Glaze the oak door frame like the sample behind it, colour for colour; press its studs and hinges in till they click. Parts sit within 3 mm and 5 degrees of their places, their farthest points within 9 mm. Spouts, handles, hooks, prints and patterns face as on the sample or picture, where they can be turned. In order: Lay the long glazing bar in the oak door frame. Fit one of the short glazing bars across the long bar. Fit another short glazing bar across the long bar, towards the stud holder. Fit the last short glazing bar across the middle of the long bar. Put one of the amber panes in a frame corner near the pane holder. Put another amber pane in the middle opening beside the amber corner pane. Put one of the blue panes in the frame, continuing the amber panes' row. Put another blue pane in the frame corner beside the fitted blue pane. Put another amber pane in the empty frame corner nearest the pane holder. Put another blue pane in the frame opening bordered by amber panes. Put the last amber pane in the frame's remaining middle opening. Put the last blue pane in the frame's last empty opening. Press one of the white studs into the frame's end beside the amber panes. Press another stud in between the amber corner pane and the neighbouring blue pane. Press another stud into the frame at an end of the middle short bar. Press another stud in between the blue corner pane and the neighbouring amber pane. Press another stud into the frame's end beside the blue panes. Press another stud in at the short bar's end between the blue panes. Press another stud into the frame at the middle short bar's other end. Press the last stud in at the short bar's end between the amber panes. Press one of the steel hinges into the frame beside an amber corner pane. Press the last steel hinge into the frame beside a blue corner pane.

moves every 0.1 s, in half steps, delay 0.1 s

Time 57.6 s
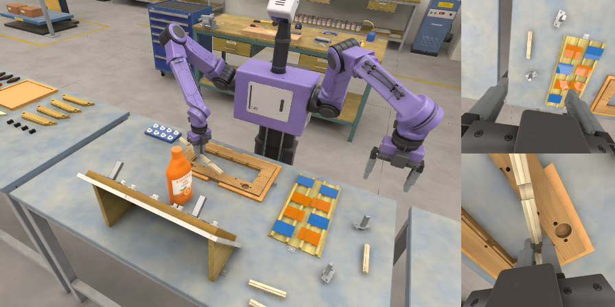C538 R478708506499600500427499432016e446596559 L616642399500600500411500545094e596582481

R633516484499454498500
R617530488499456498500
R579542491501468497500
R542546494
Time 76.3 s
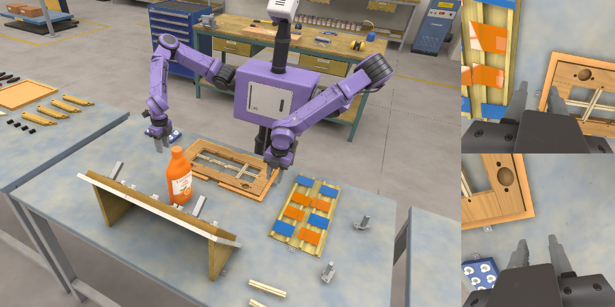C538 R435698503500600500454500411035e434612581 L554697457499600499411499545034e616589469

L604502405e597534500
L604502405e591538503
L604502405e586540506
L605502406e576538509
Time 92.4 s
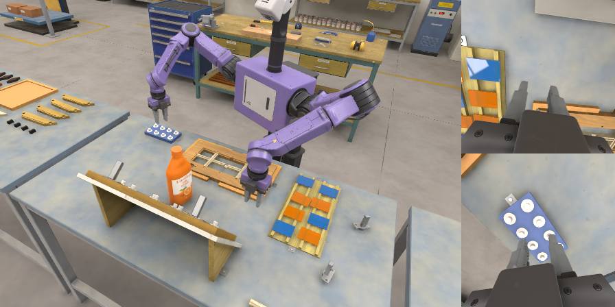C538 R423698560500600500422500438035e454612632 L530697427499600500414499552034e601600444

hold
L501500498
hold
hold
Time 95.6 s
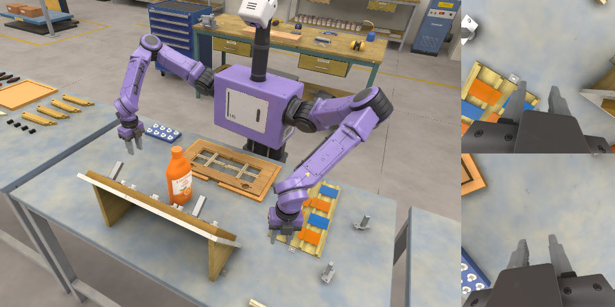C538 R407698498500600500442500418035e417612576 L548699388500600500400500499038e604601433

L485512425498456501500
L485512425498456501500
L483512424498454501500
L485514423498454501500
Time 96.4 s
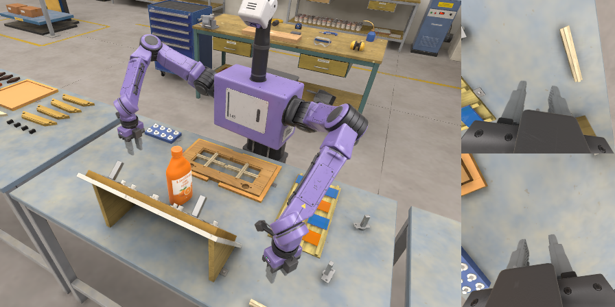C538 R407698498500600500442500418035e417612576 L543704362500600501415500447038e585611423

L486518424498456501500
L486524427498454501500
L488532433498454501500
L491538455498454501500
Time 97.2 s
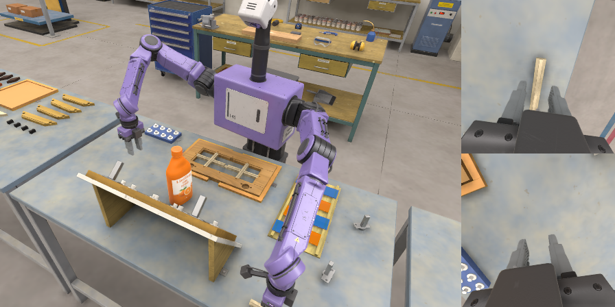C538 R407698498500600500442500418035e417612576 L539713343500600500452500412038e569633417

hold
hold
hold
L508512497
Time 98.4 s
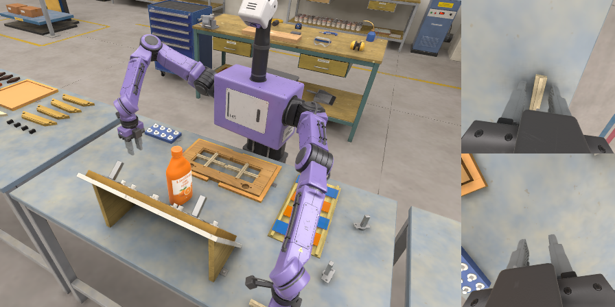C538 R407698498500600500442500418035e417612576 L543721341500600500455500411038e569639417

L500500500500500500462
hold
hold
hold
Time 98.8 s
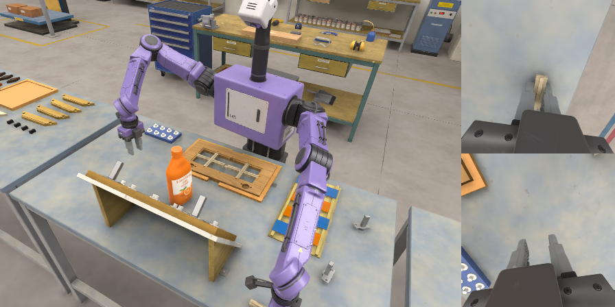C538 R407698498500600500442500418035e417612576 L543721341500600500454500411015e569640417

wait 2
L500462500
L500426500
L500396500
L500390503500500500500
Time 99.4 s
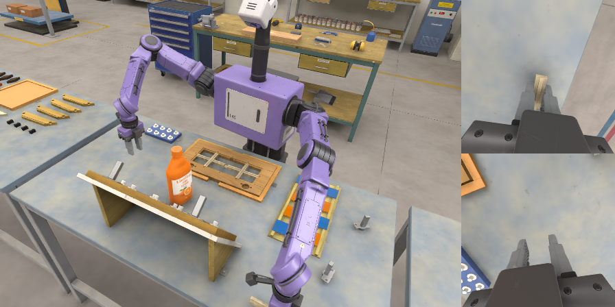C538 R407698498500600500442500418035e417612576 L543714341500600500454500411015e569636417

L500388503
L501396502
L503428500
L503462500
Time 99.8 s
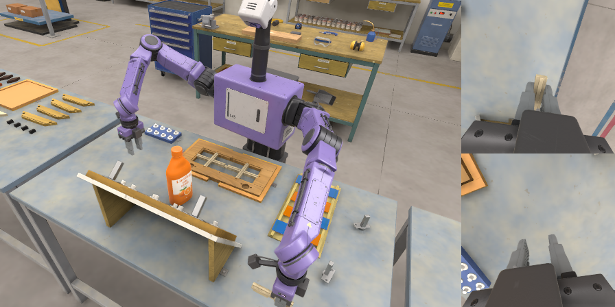C538 R407698498500600500442500418035e417612576 L543695341500600500454500411015e571625418

L500488500
hold
hold
hold
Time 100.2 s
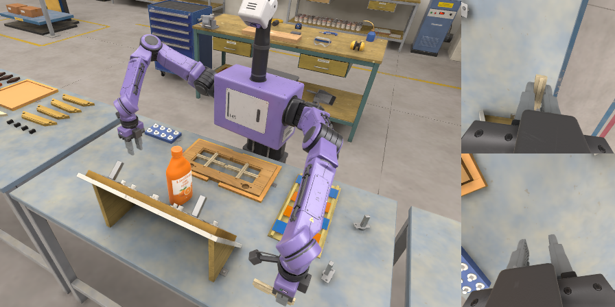C538 R407698498500600500442500418035e417612576 L543693341500600500454500411015e572623419

B497500500
B488500500
L501500502 B476500499
B463500498
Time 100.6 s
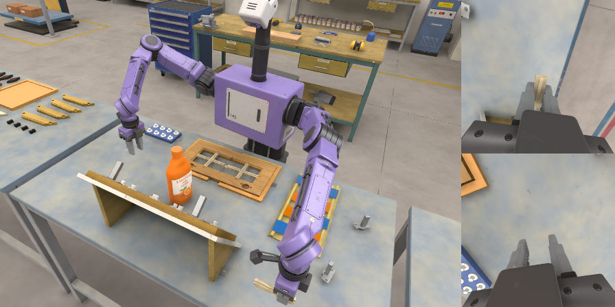C538 R408698499500600500443501418035e418612577 L544693343500600501455501411015e573623420

B452500497
B443500498
B438500498
B435500498
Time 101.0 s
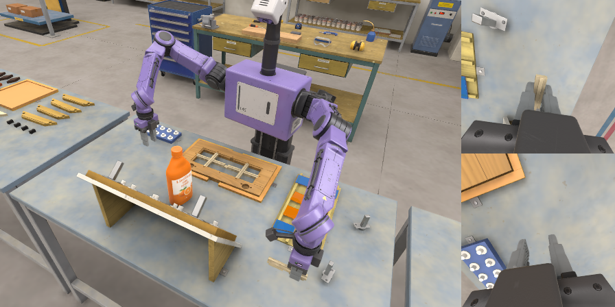C538 R420698518500600500442500418035e428612592 L556693361500600500454500411015e583623436

B435500498
B437500498
B443500499
B452500499
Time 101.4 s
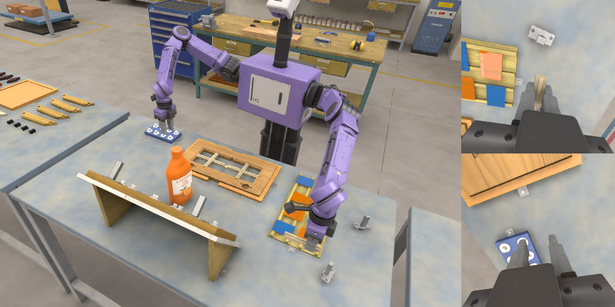C538 R436698540500600500442500419035e444612615 L571693383500600500454500411015e598623458

B462500499
B474500499
B487500500
hold
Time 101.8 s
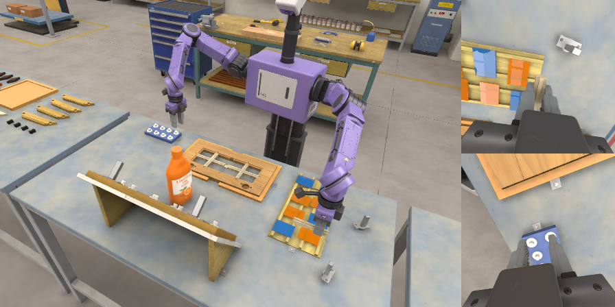C538 R444697553500600500442500419035e454612630 L579692395500600500454500411015e608623472

hold
hold
hold
hold
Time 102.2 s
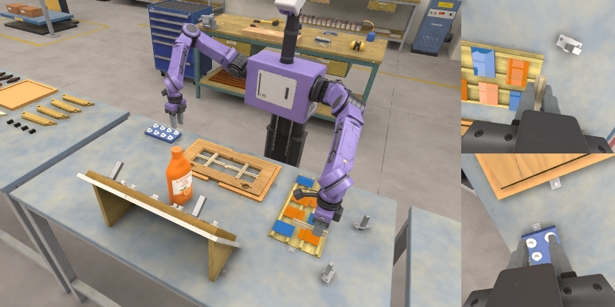C538 R444698552500600500442500419035e454612630 L578693395500600500454500411015e608623472

hold
hold
hold
L485502518500514500500
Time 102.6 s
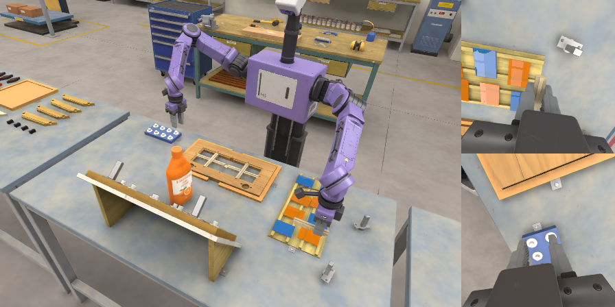C538 R444698552500600500442500419035e454612630 L579693395500600500454500411015e608623472

L468502542500528500500
L447502574500540500500
L429502597500544500500
L418504609500544500500
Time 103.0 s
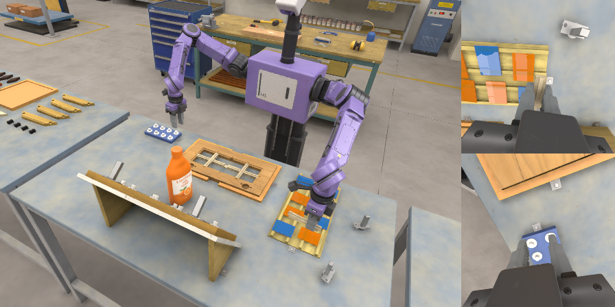C538 R444698552500600500442500419035e454612630 L573693402500600500440500420015e610617474

L414506614500544500500e498442528
L416506613503544500500
L416506613503544500500
L416506613503544500500
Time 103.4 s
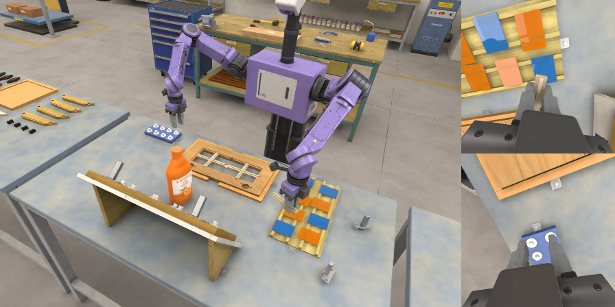C538 R444698552500600500442500419035e454612630 L559694422500600499421500438015e609606479

L414506614501544502500e473472524
L414506614500544500500e470478524
L414506614500544500500e466482521
L416506613500544500500e459486522
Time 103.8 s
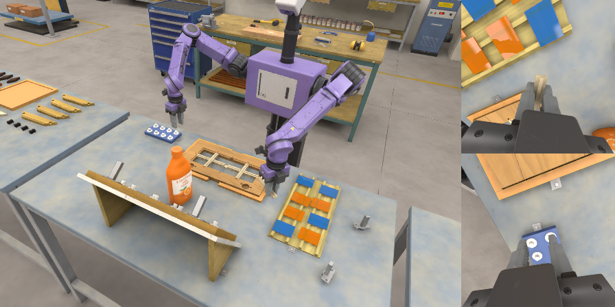C538 R444698552500600500442500419035e454612630 L544696441500600499408500461015e605601484

L416506613501544502500e455490522
L416506613503544500500e451494525
L414506614503544500500e447498525
L414506614500542500500e442502526
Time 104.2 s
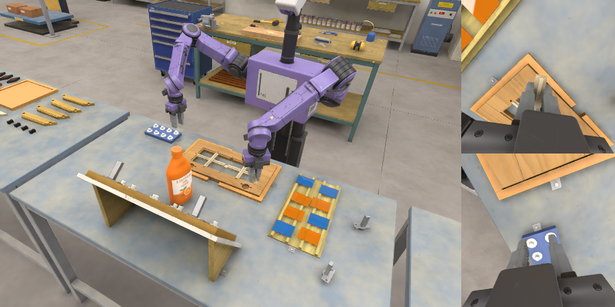C538 R444698552500600500442500419035e454612630 L530697460500600500401500486015e597599488

L414506614500542500500
L416506613501544502500
L415508612501544502500
L418522609501544502500e432526528
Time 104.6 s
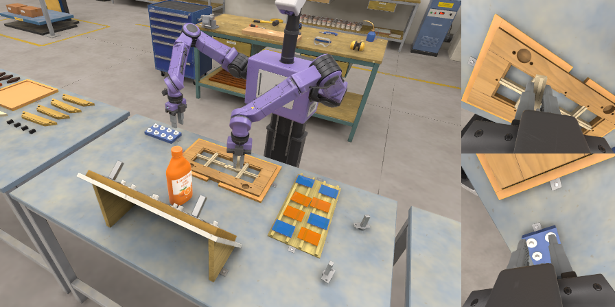C538 R444698552500600500442500419035e454612630 L515698480500600500401500511015e587599493

L422538601500544500500e431538524
L444568576500544500500
L465588547501540502500
L485588520501528502500
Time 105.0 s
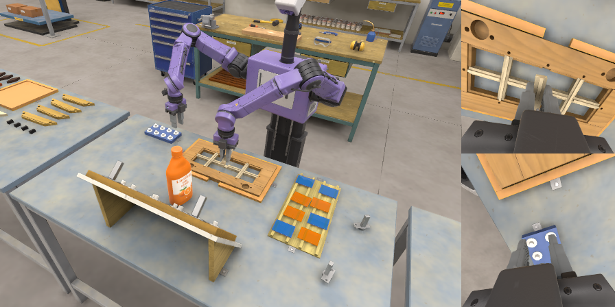C538 R444698553500600500442500419035e454612630 L503705496501600500407501537015e575605497

L496572505
L502542499
hold
hold
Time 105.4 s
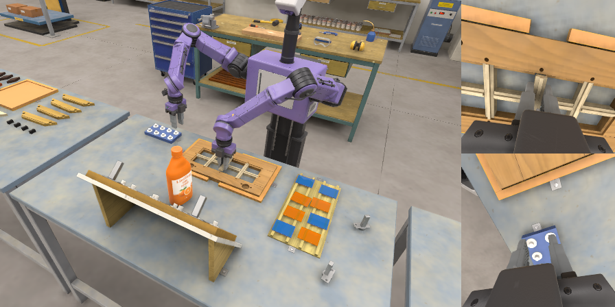C538 R444698552500600500442500419035e454612630 L502717497500600500411500545015e570612497

hold
hold
hold
L499498498499502516500
L499494498498502528500
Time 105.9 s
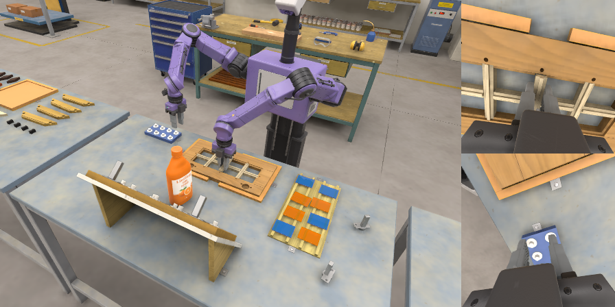C538 R444698552500600500442500419035e454612630 L502717497500600500411500545015e570613497

L499496498498502528500
L500498500
L501502504
L501504504
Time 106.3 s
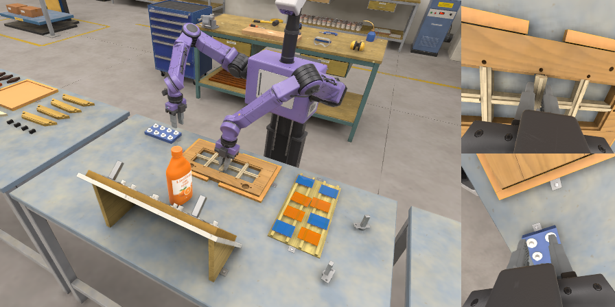C538 R444698552500600500442500419035e454612630 L502716497487599499412489546015e574609496

L501506504505500497500
L502508503509500496500
L504508499509500496500
L506506498507500495500
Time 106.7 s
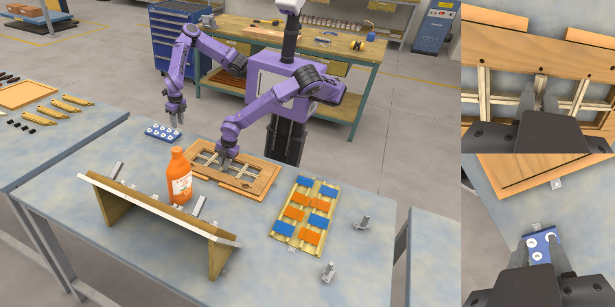C538 R444698553500600500442500419035e454612630 L502717498488599501412488546015e574610495

L506506498498500487500e487516502
L504506499493500476500
L503506498487500468500
L502506499484500467500
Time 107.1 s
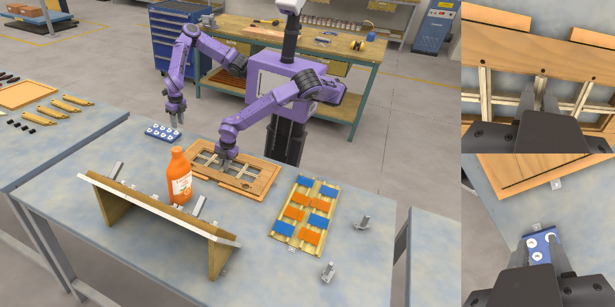C538 R444698552500600500442500419035e454612630 L502718497494600503411494545015e572613494

L498506501488500476500
L497504502
L497506502499500506500
L498510501504500517500
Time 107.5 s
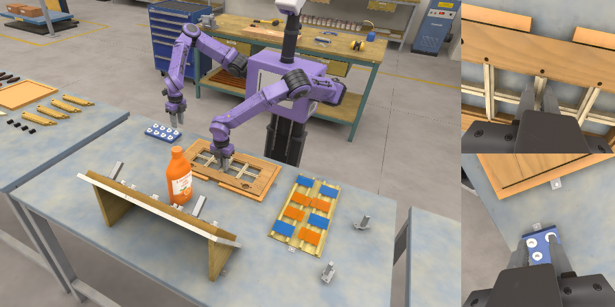C538 R444698553500600500442500419035e454612630 L502719497510599496411511545015e565616500

L500514500505500524500
L500516500503500522500
L500514500501500512500
L501508502501500502500
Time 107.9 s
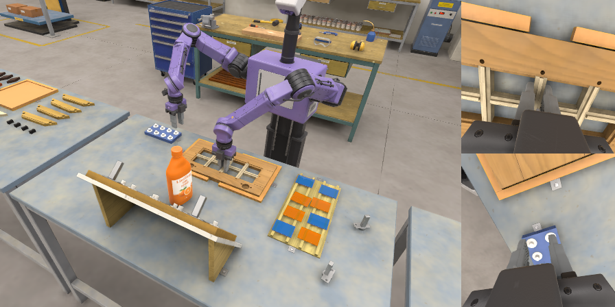C538 R444698552500600500442500419035e454612630 L502720497499600498411500545015e569614497

L501508502
L500506500498502497500
hold
hold
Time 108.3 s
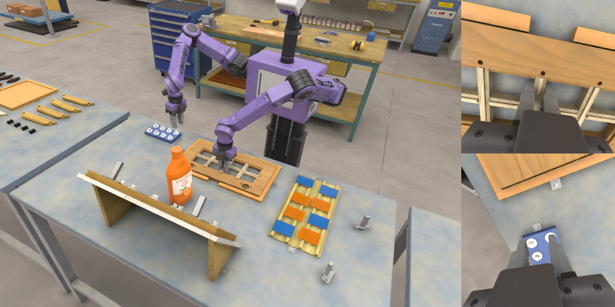C538 R444698552500600500442500419035e454612630 L502721497499600499411500545015e569614497

L501506502498500501500
hold
hold
hold
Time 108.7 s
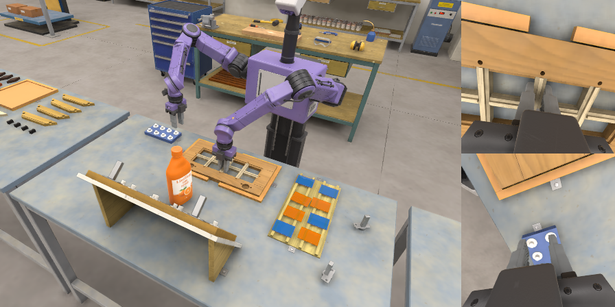C538 R444698552500600500442500419035e454612630 L502721497500600499411500546015e569614497

L500504500
L499500498498500501519
hold
hold
hold
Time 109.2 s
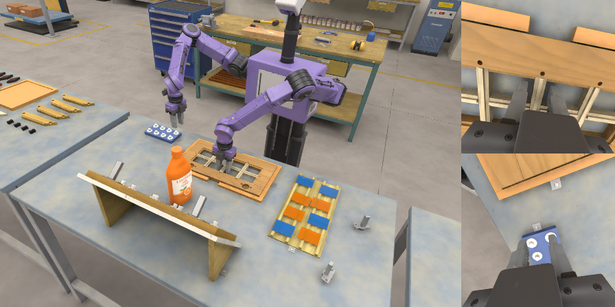C538 R444698552500600500442500419035e454612630 L502721497499600499411500546034e569614497

L502496499500500500500
L502476499
L502452499500502500532
L508436497500516500500e530468491
L519434492500530500500e542470480
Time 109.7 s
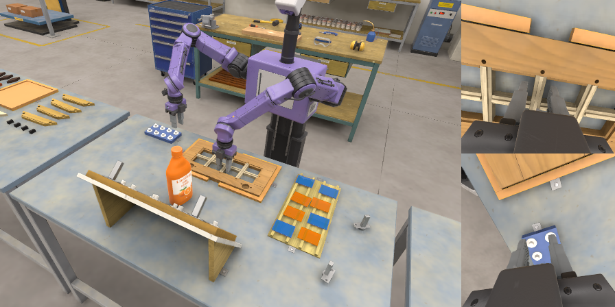C538 R444698552500600500442500419035e454612630 L502718497499600499411500546046e570612498

L543450477502542499500
L563468465502546499500
L581486455502548499500
L586494452500546500500
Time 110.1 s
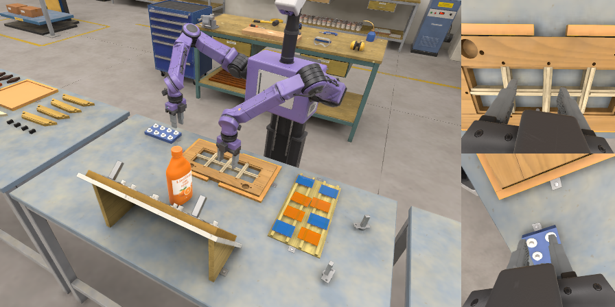C538 R444698553500600500442500419035e454613630 L508708494499600499422500563066e578607493

L587498453500546500500e584496453
L587500453499546498500e585502454
L587500453500546497500
L587500450500546497500
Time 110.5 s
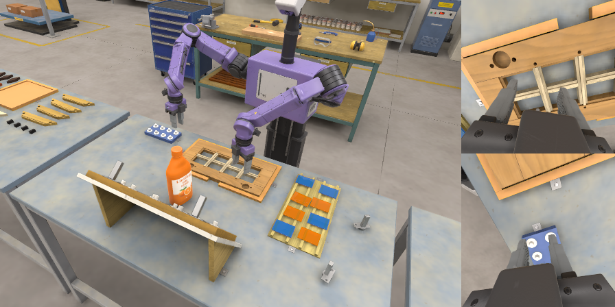C538 R444698552500600500442500419035e454613630 L522707486498600499443500582066e593605485

L586500452502546499500
L586500452500548500500
L587500453499548498500e594518477
L587500453499546498500e597522481
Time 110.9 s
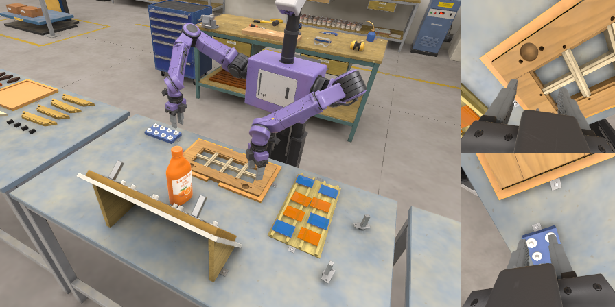C538 R444698552500600500442500419035e454612630 L537707478499600500468499595066e608607479

L586500452499546498500
L586500452500546497500
L586502452500546497500
L586500452499546498500e594534502
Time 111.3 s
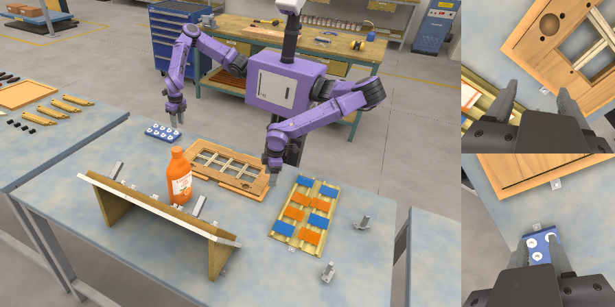C538 R444698552500600500442500419035e454612630 L552707469499600500495500600066e625610477

L587502453500546500500
L587502453500548500500
L587508453499548498500
L581514455499548498500
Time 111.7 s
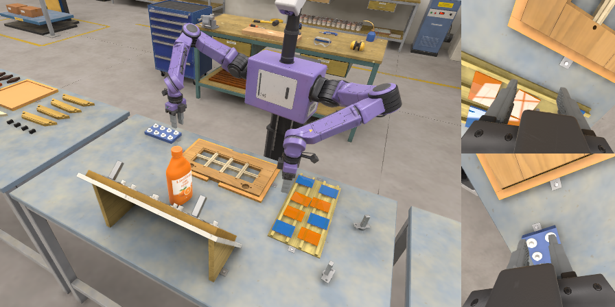C538 R444698552500600500442500419035e454613630 L567708461499600500523500597066e641617478

L560526467499546498500
L535532480499544498500
L514526492499530498500
L503514498499516498500
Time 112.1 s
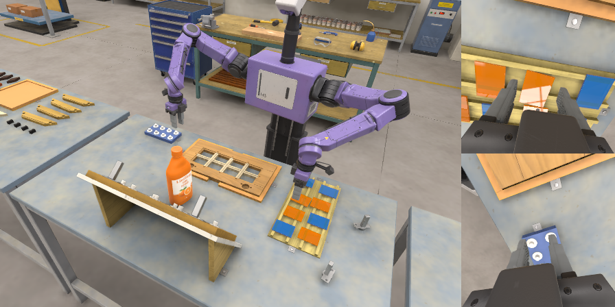C538 R444698552500600500442500419035e454613630 L578711455499600500549500587066e651623480

hold
L500500500
hold
hold
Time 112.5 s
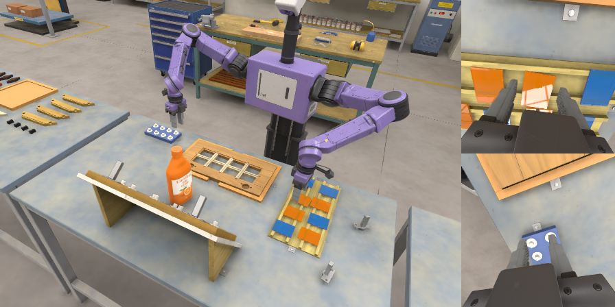C538 R444698552500600500442500419035e454612630 L578713455500600500555500584066e651623479

L500516500e497510495
L498530501e491516491
L498532501e493510493
L500522500e495504496
Le499502498
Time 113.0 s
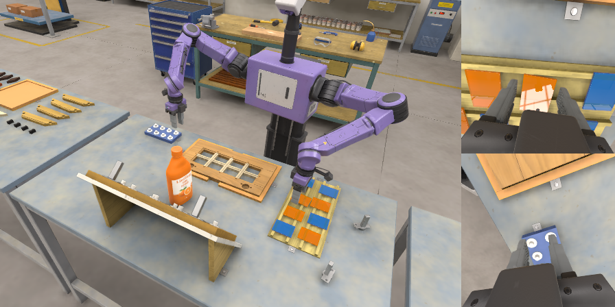C538 R444698552500600500442500419035e454612630 L578717455500600500555500584066e650625478

hold
hold
hold
hold
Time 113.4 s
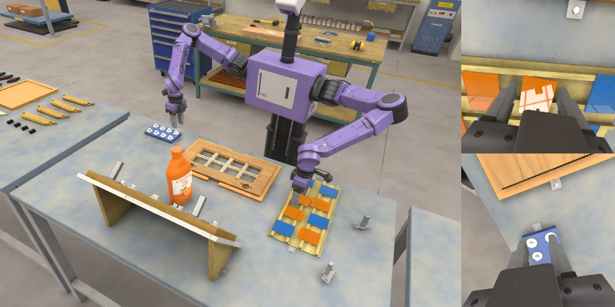C538 R444698552500600500442500419035e454612630 L578718455500600500555500584066e650625478

L500500500500500500480
hold
hold
hold
L495482503500498500493
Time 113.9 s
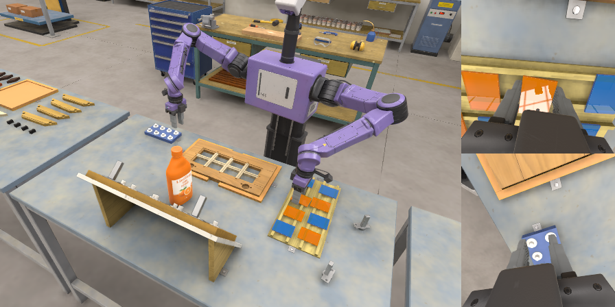C538 R444698552500600500442500419035e454612630 L578718455500600500555500584052e650625478

L486450508
L460434523500496500504
L426442540500494500500
L397466558502494499500e407458480
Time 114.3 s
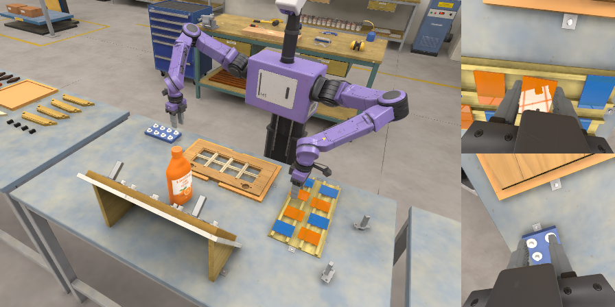C538 R444698552500600500442500419035e454612630 L575710457500600499553501585052e649623479

L381486567502494499500
L376498570
L375500569501494502500
L374500572e376484497
